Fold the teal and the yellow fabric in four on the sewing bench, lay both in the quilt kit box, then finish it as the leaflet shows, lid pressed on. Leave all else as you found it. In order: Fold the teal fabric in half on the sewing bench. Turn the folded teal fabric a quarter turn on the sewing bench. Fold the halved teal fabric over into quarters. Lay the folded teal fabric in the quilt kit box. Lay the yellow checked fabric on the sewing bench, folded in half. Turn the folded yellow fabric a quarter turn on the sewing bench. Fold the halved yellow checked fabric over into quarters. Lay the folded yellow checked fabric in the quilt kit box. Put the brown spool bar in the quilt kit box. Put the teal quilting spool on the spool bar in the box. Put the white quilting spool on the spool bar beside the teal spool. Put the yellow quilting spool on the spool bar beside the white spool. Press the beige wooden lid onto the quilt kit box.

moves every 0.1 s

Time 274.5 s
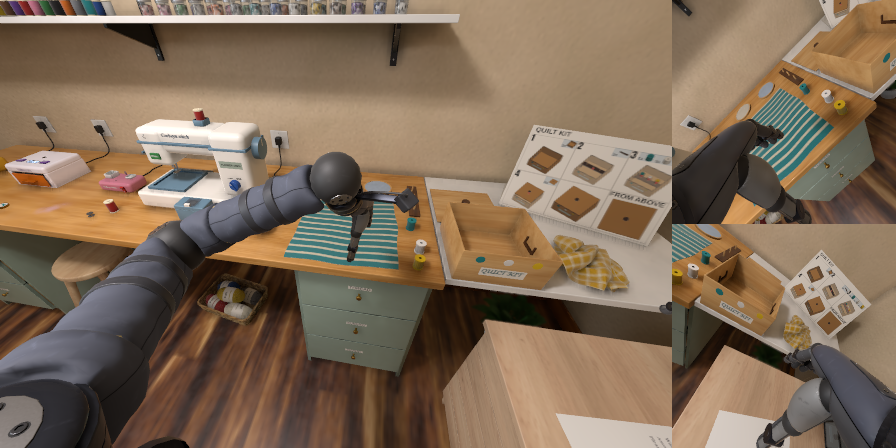C539 R629589292500600500534500594096t515488623i521606624m504606625r487607622l472604602e634580201 L513593352500600500466500406096t515512623i521394624m504394625r487393622l472396602e431578329 E520539

hold
E490503
E465512
E433522
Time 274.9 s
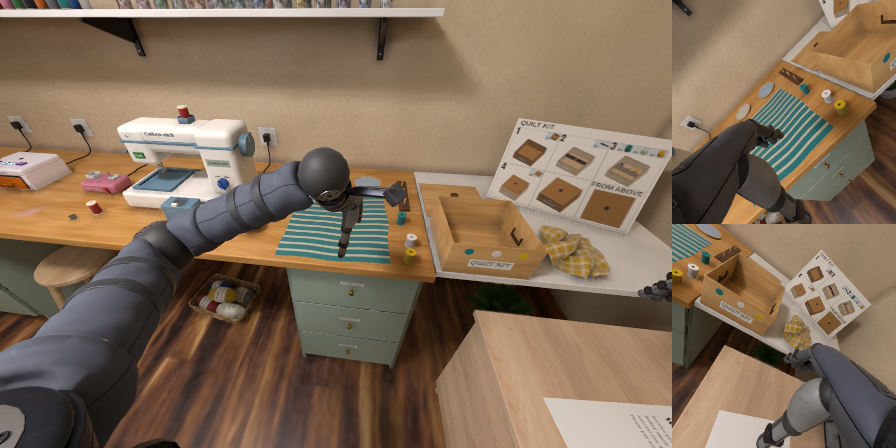C540 R626589298500600500530500595096t515488623i521606624m504606625r487607622l472604602e635580207 L508593352500600500470500405096t515512623i521394624m504394625r487393622l472396602e427578326 E518539

E409531
E404532
E421526
hold
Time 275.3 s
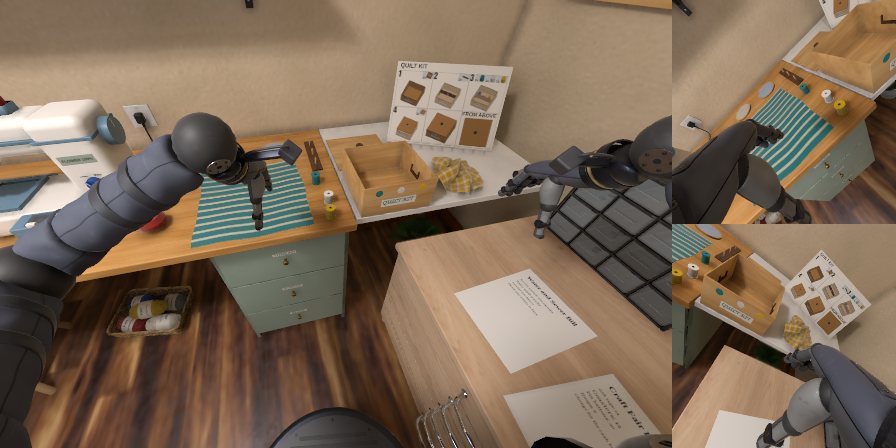C547 R592586340500600500493500600096t515488623i521606624m504606625r487607622l472604602e633577258 L462590347500600500507500400096t515512623i521394624m504394625r487393622l472396602e396575294 E497546

hold
hold
hold
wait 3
R500499500 L500499500
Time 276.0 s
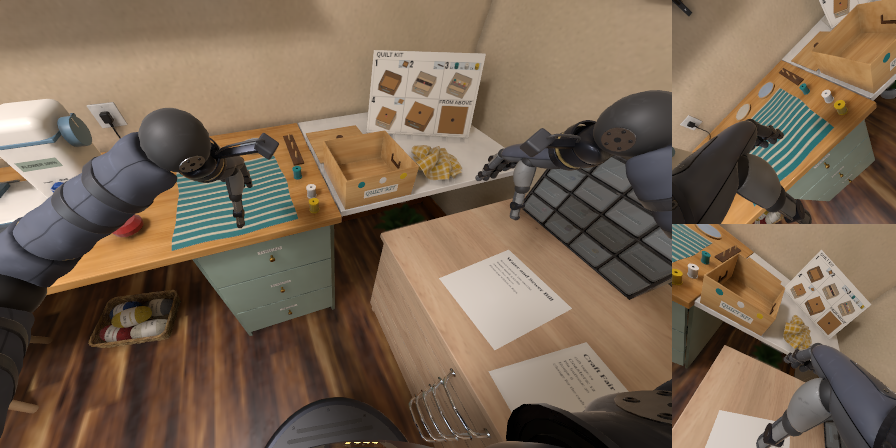C548 R583586347500600500485500599096t515488623i521606624m504606625r487607622l472604602e631577268 L453589344500600500514500401096t515512623i521394624m504394625r487393622l472396602e391575285 E492548

R500494500e500494500 L500494500e500494500
R500487500e500487500 L500487500e500487500
R500480500e500480500 L500480500e500481500
R500475499e500477501 L500475499e500477501
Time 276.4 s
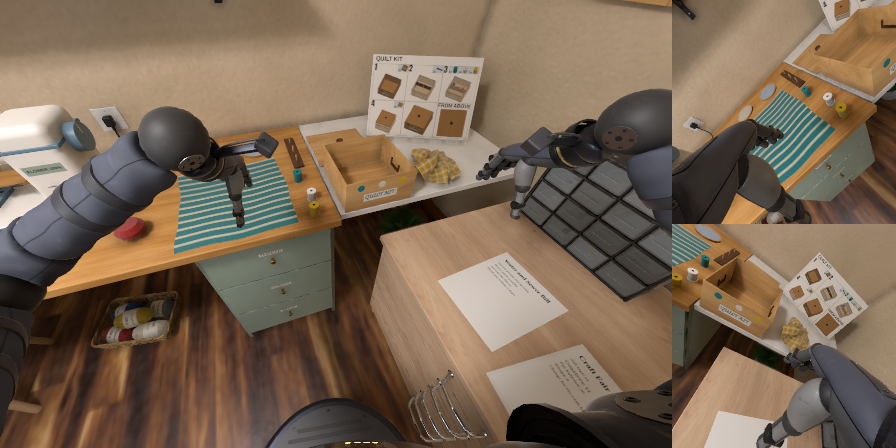C548 R583585347500600500485500599096t515488623i521606624m504606625r487607622l472604602e631577269 L453589344500600500514500401096t515512623i521394624m504394625r487393622l472396602e391575286 E492548

R500473499e500476502 L500473499e501476501
R500475500e500477502 L500475500e500477501
R500479500e500480501 L500480500e500480500
R500483500e500482499 L500483500e500482499
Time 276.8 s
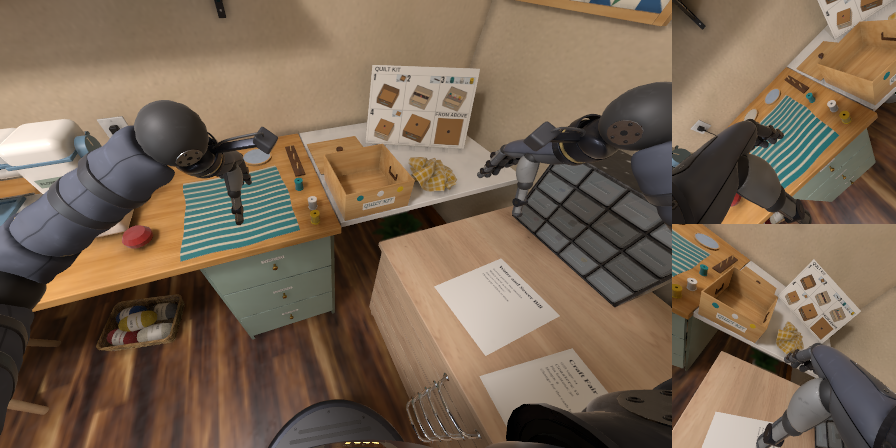C548 R583583347500600500486500599096t515488623i521606624m504606625r487607622l472604602e631576269 L453587344500600500514500401096t515512623i521394624m504394625r487393622l472396602e391574286 E492548

R499481500e500480499 L500481500e500480499
R499478500e500477500 L500477500e500478500
R500477500e500478500 L500477500e500478500
R500478500e500478500 L500479500e500478500
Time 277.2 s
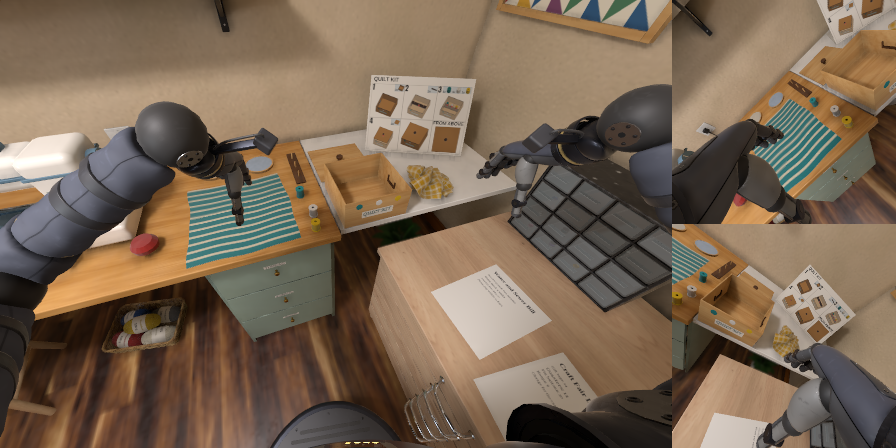C548 R583584347500600500485500599096t515488623i521606624m504606625r487607622l472604602e631575269 L453588344500600500514500401096t515512623i521394624m504394625r487393622l472396602e392573286 E492548

R500482500e500480498 L500482500e499480499
R500488500e500485497 L499488500e499485498
hold
hold
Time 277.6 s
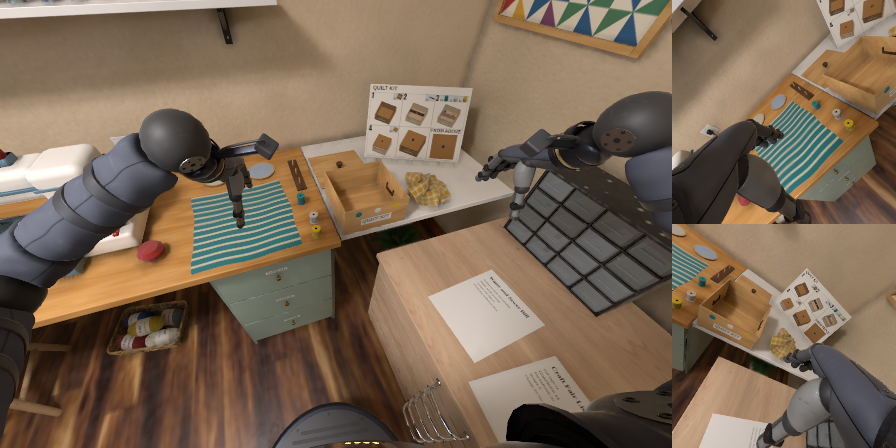C548 R583586347500600500486500599096t515488623i521606624m504606625r487607622l472604602e631577269 L453590345500600500514500401096t515512623i521394624m504394625r487393622l472396602e391575285 E492548

hold
L500499500
hold
B501500501
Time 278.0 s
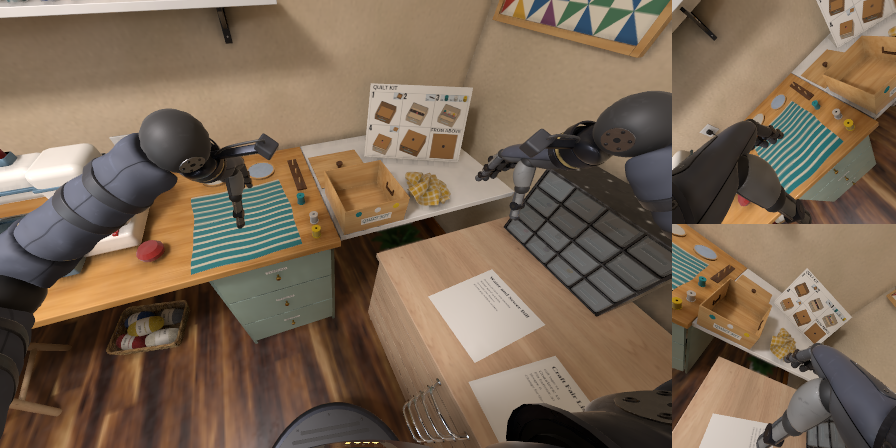C548 R583586347500600500485500599096t515488623i521606624m504606625r487607622l472604602e631577268 L453590344500600500514500401096t515512623i521394624m504394625r487393622l472396602e391575285 E492548

B508500503
B519500507
B532500512
B543501517
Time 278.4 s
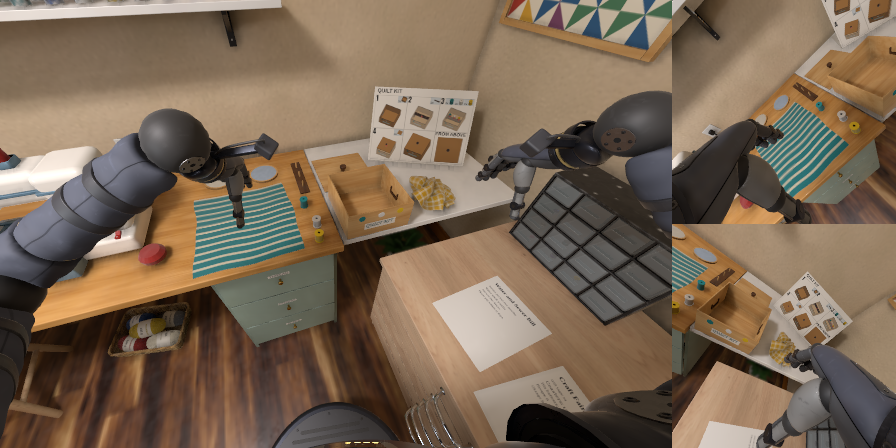C548 R583585347500600500485500599096t515488623i521606624m504606625r487607622l472604602e630577270 L453589345500600501514501401096t515512623i521394624m504394625r487393622l472396602e391575287 E492548

L499502504 B552501521
B559501522
L499500500 B564501523
B566502525
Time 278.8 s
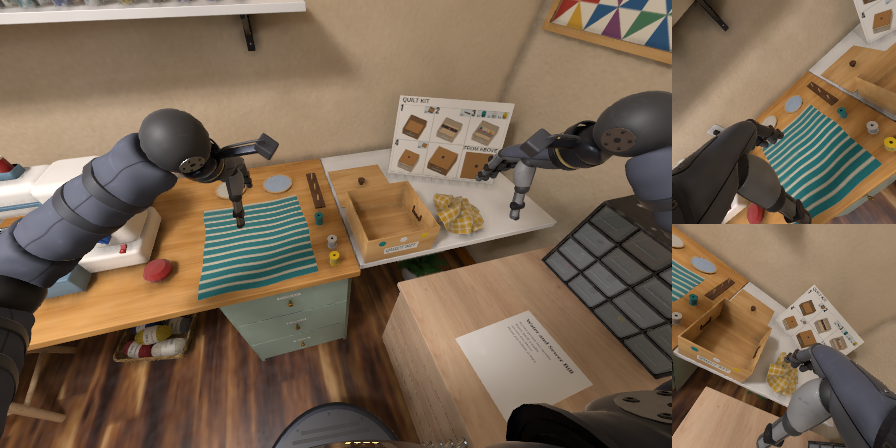C548 R583586347500600500485500599096t515488623i521606624m504606625r487607622l472604602e631577269 L453589344500600500514500401096t515512623i521394624m504394625r487393622l472396602e391575286 E492548

R499501501 B566502525
B563501523
R499499499 B558501520
B551501519
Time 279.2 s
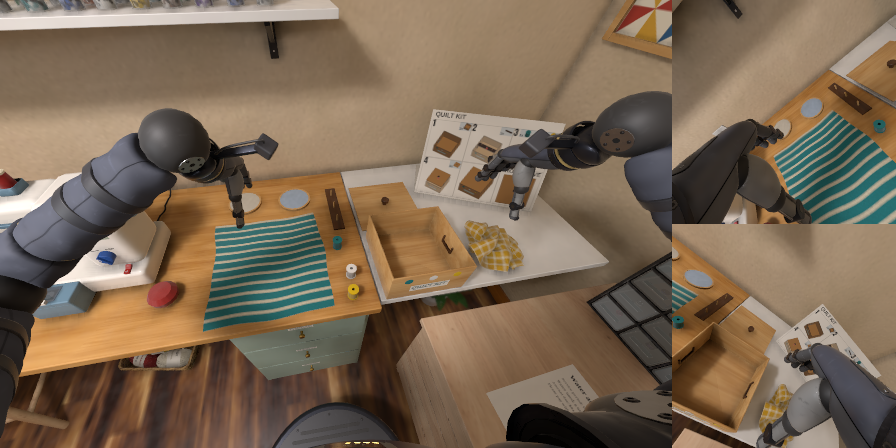C548 R583586346500600500485500599096t515488623i521606624m504606625r487607622l472604602e631577268 L453590344500600500514500401096t515512623i521394624m504394625r487393622l472396602e391575284 E492548

B541501516
L501499498 B530501511
R501498497 B518500506
hold
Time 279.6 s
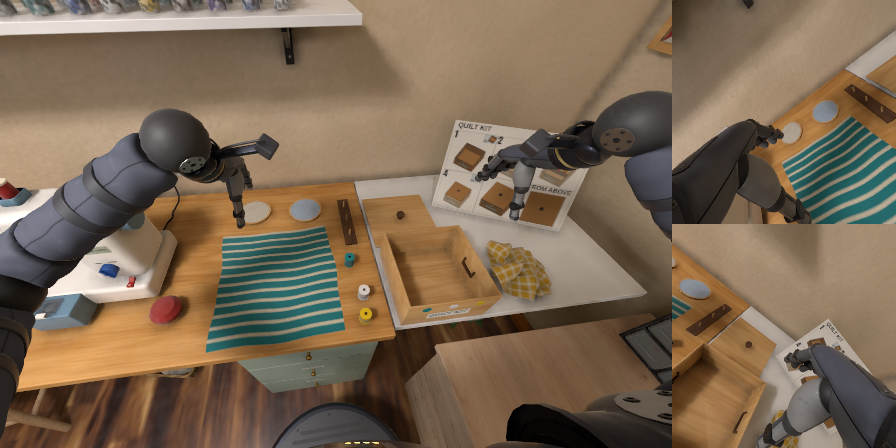C548 R583586346500600499485501599096t515488623i521606624m504606625r487607622l472604602e631577268 L453590344500600500514499401096t515512623i521394624m504394625r487393622l472396602e392575285 E492548

hold
hold
hold
hold
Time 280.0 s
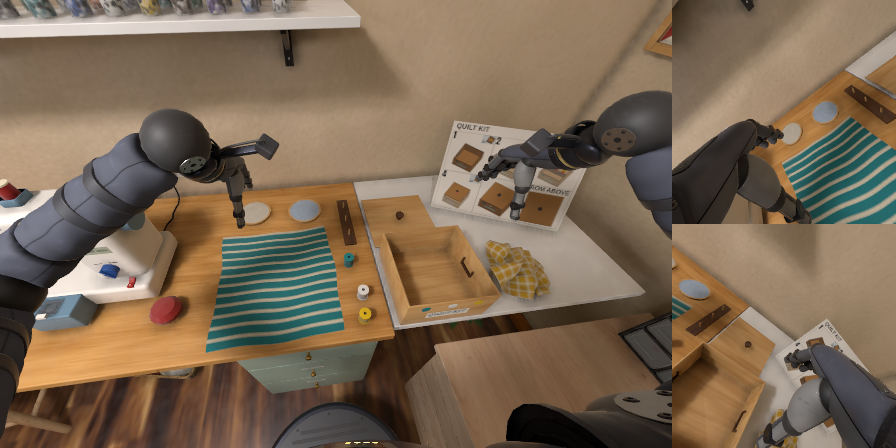C548 R583586347500600500485500599096t515488623i521606624m504606625r487607622l472604602e631577269 L453589344500600500514500401096t515512623i521394624m504394625r487393622l472396602e391575286 E492548

hold
hold
hold
hold
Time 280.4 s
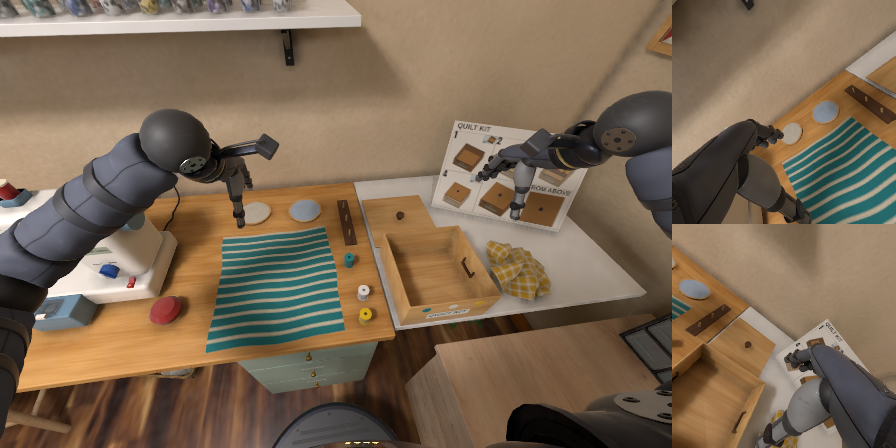C548 R583586347500600500485500599096t515488623i521606624m504606625r487607622l472604602e631577269 L453589344500600500514500401096t515512623i521394624m504394625r487393622l472396602e391575286 E492548

R498502501
R495507501499501501500
R490512501498502502500
R485517502496502502500
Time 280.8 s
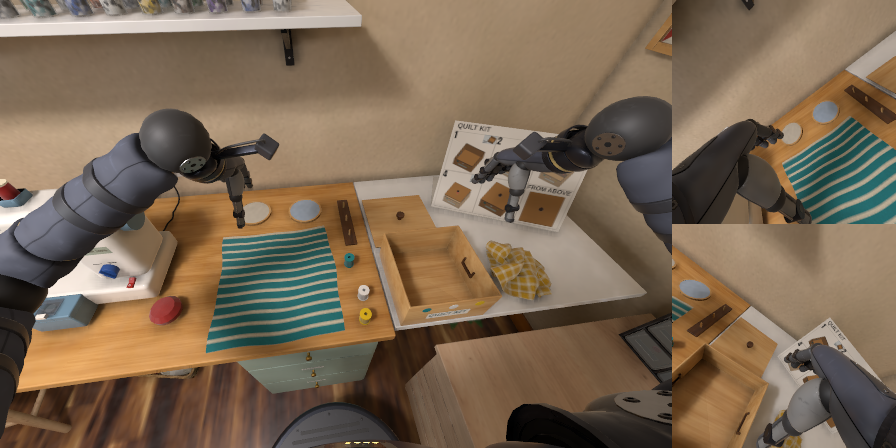C548 R582588347499600499487501599096t515488623i521606624m504606625r487607622l472604602e630579269 L453590344500600500514500401096t515512623i521394624m504394625r487393622l472396602e391575285 E492548

R479521503496503502500
R473525503496503503500
R467527502495503503500e485516517
R461528501495503502500e483515520
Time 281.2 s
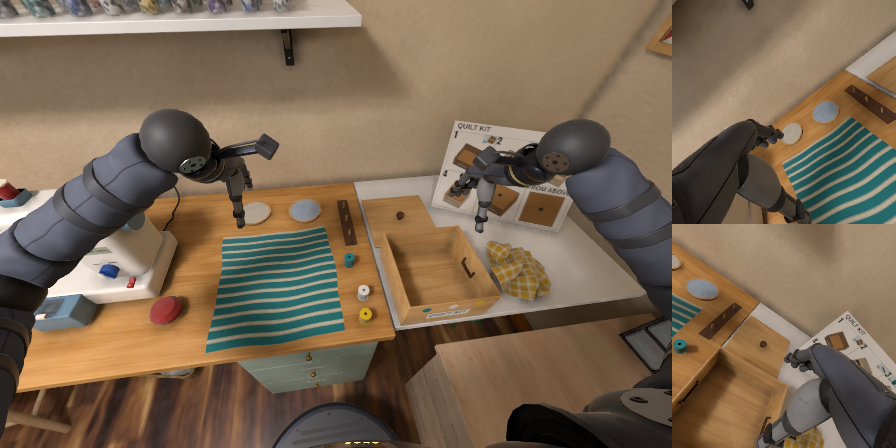C548 R570599348495600492491508599096t515488623i521606624m504606625r487607622l472604602e625585276 L453590344500600500514500401096t515512623i521394624m504394625r487393622l472396602e391575285 E492548

R455528500496503502500e480516523
R449528498496502502500e477516525
R445526496497502501500e474514527
R443523493e471511528
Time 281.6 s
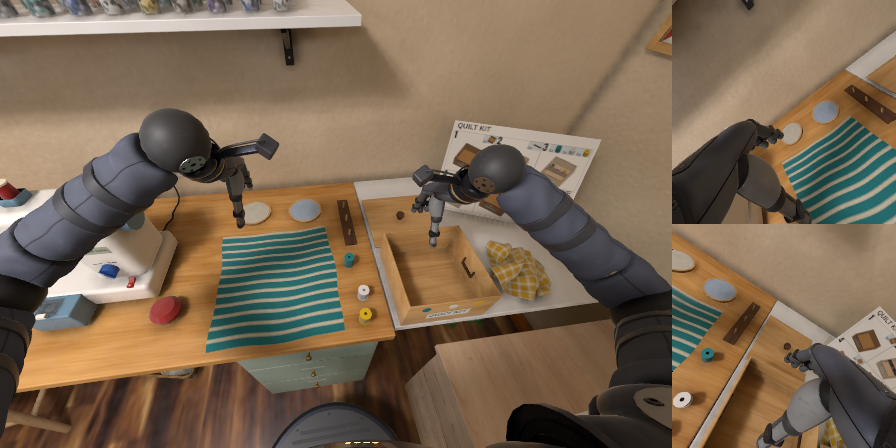C548 R549610347492599486494514599096t515488623i521606624m504606625r487607622l472604602e615591286 L453589344500600500514500401096t515512623i521394624m504394625r487393622l472396602e391575285 E492548

R441520490501500499500e469509528
R442516488502499498500e467506529
R443513486503498498500e467502528
R447511484504498498500e467499527
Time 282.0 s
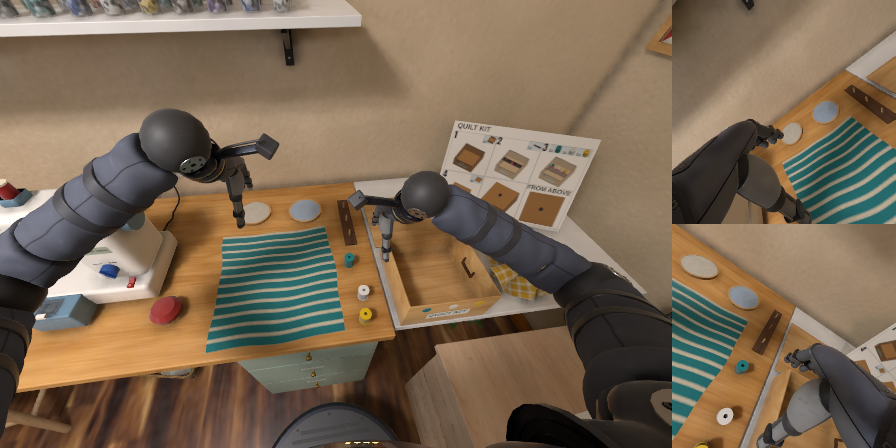C548 R524618342495599488494511599096t515488623i521606624m504606625r487607622l472604602e601594298 L453590344500600500514500401096t515512623i521394624m504394625r487393622l472396602e391575285 E492548

R451509483506498498500e469498524
R457508482507498499500e470496521
R462505483507497499500e472493519
R468504484507497499500e474492517
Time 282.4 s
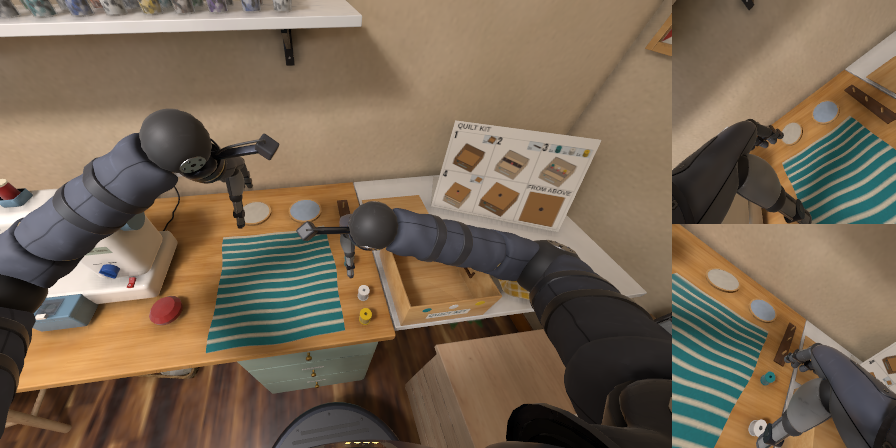C548 R506621335498600498491502600096t515488623i521606624m504606625r487607622l472604602e588592308 L453590344500600500514500401096t515512623i521394624m504394625r487393622l472396602e391575285 E492548

R473503486507497499500e477493514
R479503488506497499500e481494511
R484502491504498500500e486494508
R490501493503499500500e490495506
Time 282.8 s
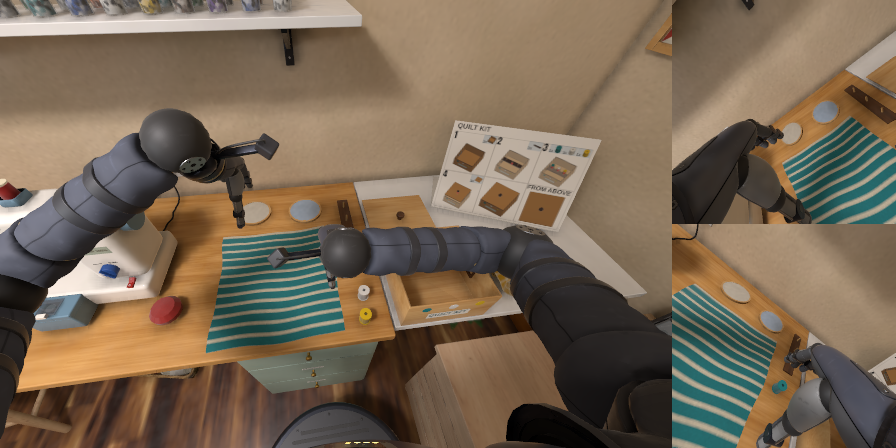C548 R497622330499600506487494599096t515488623i521606624m504606625r487607622l472604602e579589313 L453589344500600500514500401096t515512623i521394624m504394625r487393622l472396602e391575285 E492548

R494500496502499500500e494497503
Re498499501
hold
hold
hold
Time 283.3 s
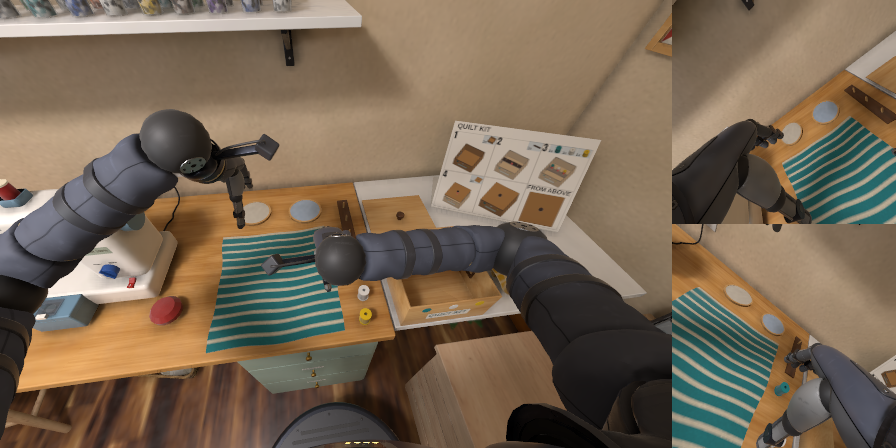C548 R494623329499600508486491599096t515488623i521606624m504606625r487607622l472604602e578589314 L453590344500600500514500401096t515512623i521394624m504394625r487393622l472396602e391575285 E492548

R508502499501500500500r500498500l500499501 L494512490502500500500t500498501i500502501m500502500r500502500l500501501
R515503498502500500500t500506502i500497501m500498500r500496500l500497502 L487525480503500500500t500494502i500503501r500505500l500503502
R520504496502500500500t500503501m500497500r500497500l500498501 L482535472504500501500t500498501m500503500r500503500l500502501
R522505496503500501500t500507502i500496501r500496500l500497502 L480538469505500501500t500493501i500506501m500504500r500505500l500504502
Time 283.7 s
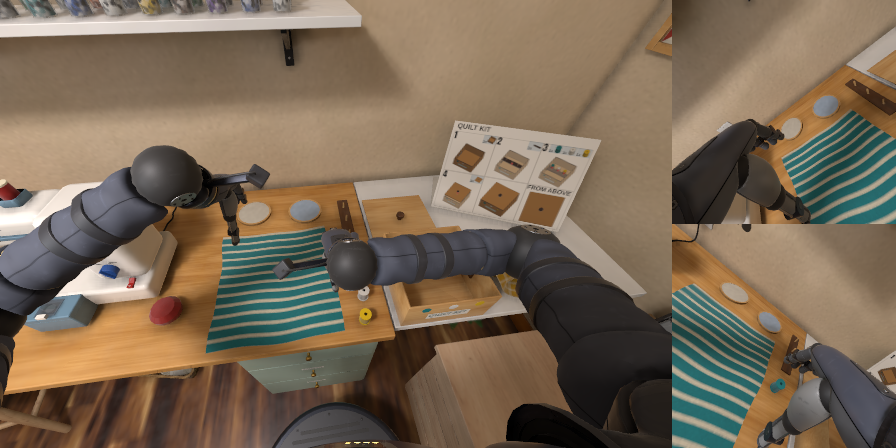C548 R500624329499599511486489598096t515491624i521603625m504605625r488603622l472602604e583589312 L448599338499600504514504401096t515508624i521397625m504396625r488397622l472398604e385580276 E492548

R522507496503500501500t500518504i500490503m500493501 L480541468505500501500t500484503i500511502m500506500
R521507496503500500500t500504500i500495500m500495500r500495500l500498501 L480542468505500501500t500495500i500505500m500505500r500505500l500503501
R517508494502500500500m500496500r500497500 L480542468505500500500m500505500r500504500
R514509493503500500500t500496499i500502499m500500499r500496500l500497501e515500492 L480541467506500500500t500499500i500499500m500501500r500505500l500501500
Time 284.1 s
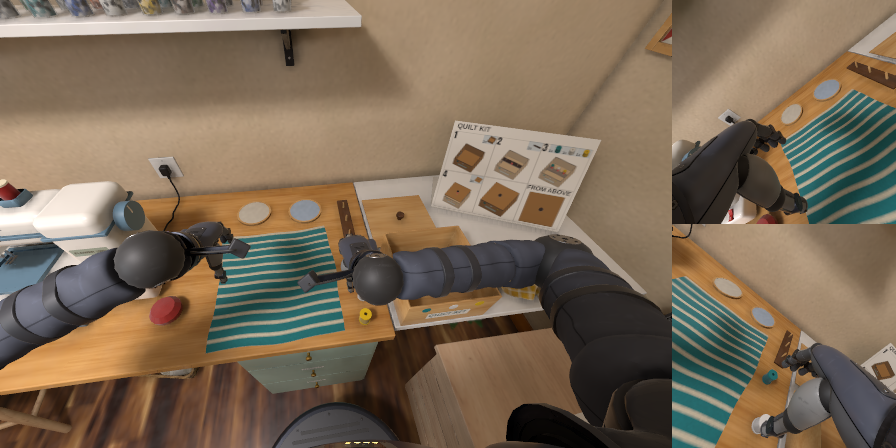C548 R508627327498599515486485598083t515499625i521596626m504599626r488598622l472599605e593590307 L440616324498599512514512402081t515500625i521405626m504402625r488402622l473406607e374585255 E492548

R511512490504500500500t500513501i500494501m500495500 L483539467506500501500t500502499i500501499m500503500r500503500
R509515488505500501500t500502500i500496500r500495500l500499500 L486537468506500501500t500497500i500502500m500502500r500505500l499500500
R503520483506500501500t500499499i500498499m500495500l500498501 L489535471507500501500t500487500i500507500m500505500r500503500e490492464
R497525478507500501500t500495498i500500499m500495500r500495500l500496502 L492532472508500501500t500498499i500504500m500505500r500505500l499502501
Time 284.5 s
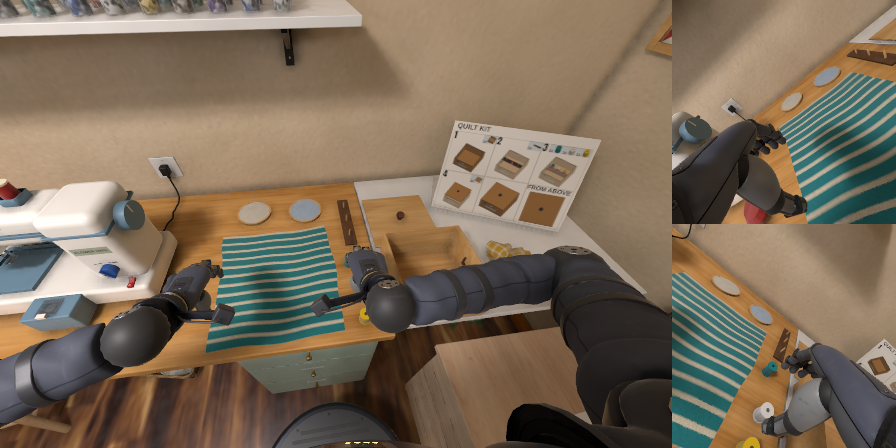C548 R512633322497598522486478597076t515502625i521593626m504594625r488594622l472596606e597593303 L433632311497598521514522403074t515496625i521407626m504405625r488408622l473409609e368583236 E492548

R488528473508500501500t500499499i500497500 L493531472508500501500t500499499m500505500r500505500
R482530471509500501500t500503500i500495500m500495500r500496500l501495502e474531491 L494531472508500501500t500500499i500503499m500505500r500505500l500504500
R479532470509500501500t500505500r500497500e469532490 L494531472509500502500t500496500i500504500m500505500r500505500l500503500
R479532470508500501500i500496500m500496500r500496500l500496501e469531487 L495531472509500502500t500495500i500505500m500505500r500505500l500504500
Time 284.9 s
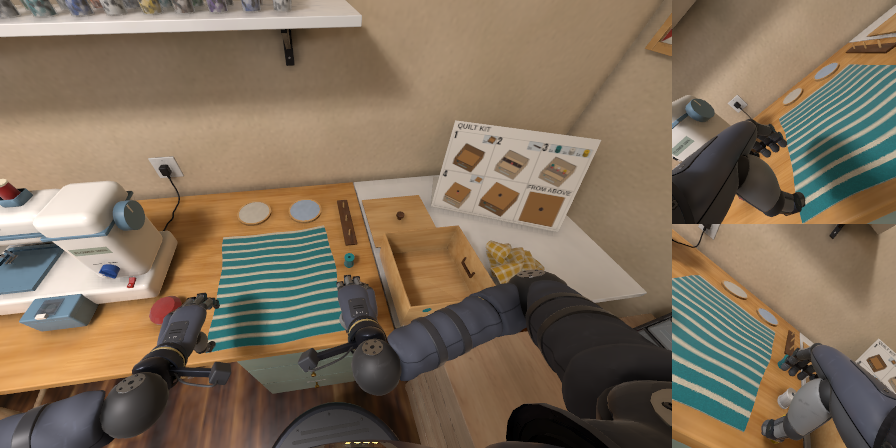C548 R505645311495594534487466593070t515503625i521589625m504588625r488589622l473591609e587606298 L431645300495594533513533407065t515493624i521413625m504412625r488414622l473414609e367583225 E492548

R480528473507500501500t500503500i500497500e473530483 L496528474508500501500t500496500i500506500m500505500r500504500
R484523478506500501500t500503500e482528477 L497522478507500501500i500501500m500501500
R491514487504500501500t501512500i500494500m500496500e492518482 L498513487t500487499i500506500m500504500
R497505495t500502500i500499500m500499500 Lt500496500i500503500m500501500
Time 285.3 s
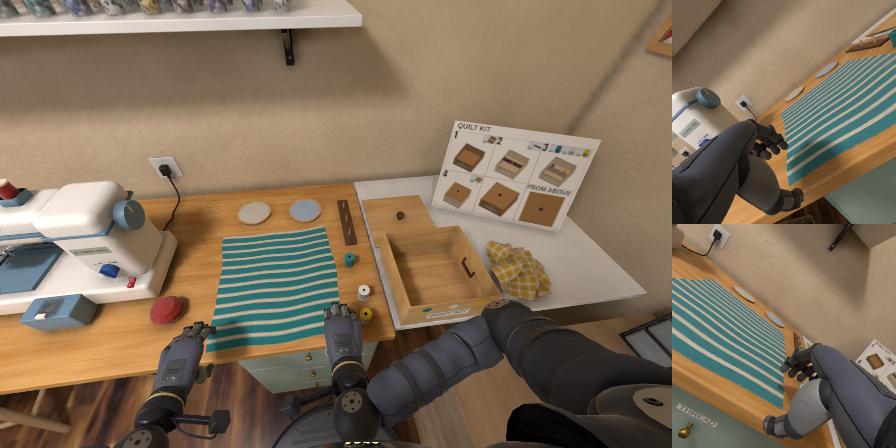C548 R499655302494591542487457590061t515509625i521585626m504585625r488586622l472588609e579617291 L430654291494591542513542410055t515487624i521417625m504416625r488417622l472416609e369585220 E492548

Ri500501500 Lt500488499i500508500m500505500
Rm500502500 Lt500506500i500498500m500501500
Rt500497500
hold
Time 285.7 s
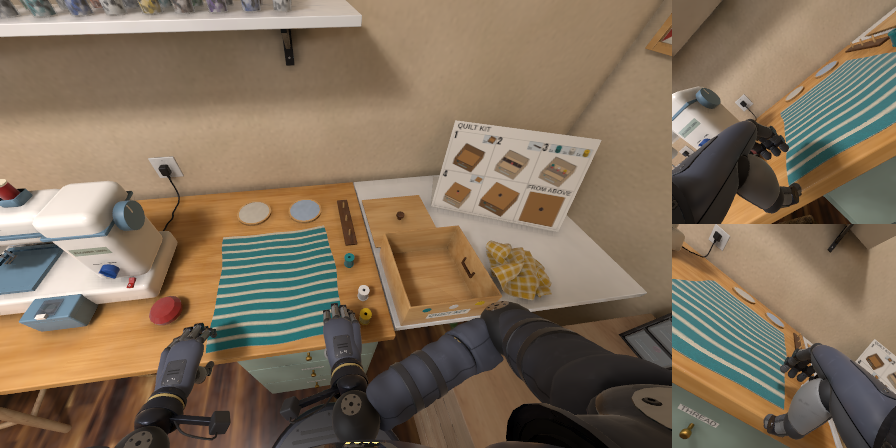C548 R498655301494590542487457590062t515509625i521585626m504586625r488586622l472588609e579617290 L429655291494591542513542410050t515485624i521420625m504419625r488417622l472416609e369585220 E492548

Lm500499500
R501504501t500503500i500499500m500499500r500499500l500499500 L500504501
R502512501499500499500t500508500i500496500m500498500 L501512503499500500500
R502518501498500499500t500502500i500499500m500499500r500498500l500499500 L501518503
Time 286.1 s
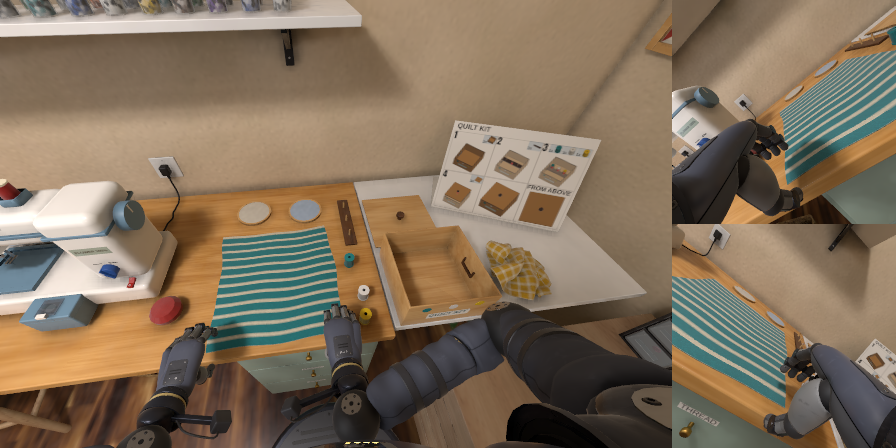C548 R499657302494591542487458590059t515511625i521584626m504585625r488586622l472587609e580617290 L430657291494591541513542410055t515488624i521418625m504418625r488417622l472416609e369587220 E492548

R501519502t500508500i500495500m500496500 L500520502499500500500
R501518502t500497500i500501500m500499500 L500519501
R501517500 L500517501
R500513500 L500512500
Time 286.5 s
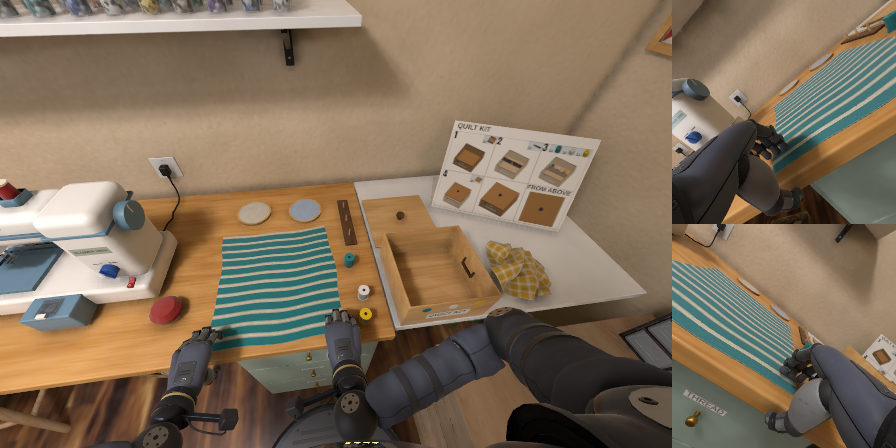C548 R499665302495591541487459590056t515512625i521583626m504583625r488585622l472587609e580618287 L430665292494591540513541410055t515488624i521418625m504418625r488417622l472416609e371591221 E492548

Rm500501500e498499502 L501506500
hold
hold
hold
